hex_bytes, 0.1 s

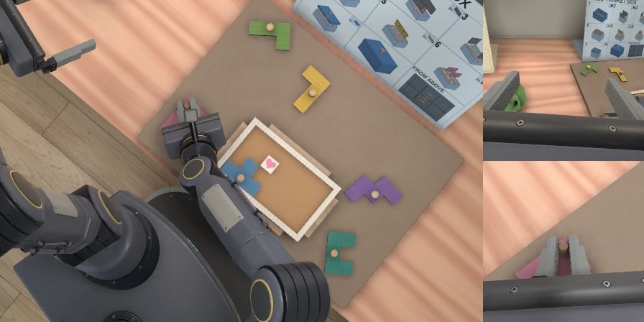R -99 1342 183, -19 70 68, 96 0 27, 14. L -273 1098 297, 79 39 47, 54 -10 -84, 110. Camera 1384, 1 100 6, 100 -1 0

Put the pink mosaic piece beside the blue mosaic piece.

82B7FF7C6800800800EB6800800800800800800000
